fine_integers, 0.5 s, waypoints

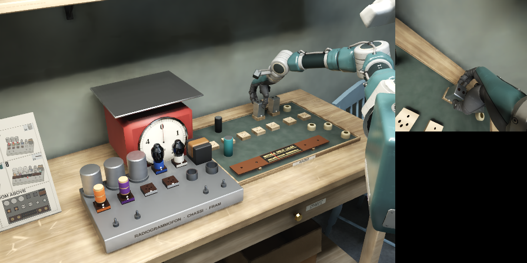R 432 -725 83, 0 -1 -100, 72 -69 1, 39, tips 15 20 124, 23 74 125, 6 74 125, -10 40 66, -21 39 60. Base. Camera 234 736 779, 26 -83 -49, -96 -28 -3
43197,-72550,8254,28805,12280,-95,3937,1538,2002,12419,2331,7445,12488,624,7434,12490,-984,4040,6610,-2109,3873,5981,0,0,0

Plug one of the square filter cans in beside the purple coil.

43243,-72558,7999,28814,12264,-100,2712,1549,2450,12429,2332,6750,12492,622,6914,12502,-992,4011,6531,-2081,3866,5984,11,9,-1
